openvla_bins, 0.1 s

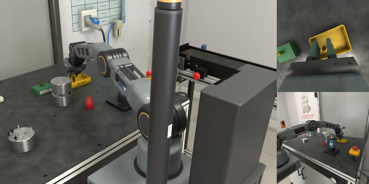R -329 -95 1521, -32 51 80, 85 -22 48, 22. Base. Camera 660, 3 -90 -44

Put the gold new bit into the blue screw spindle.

129 126 128 128 128 128 61 128 128 128
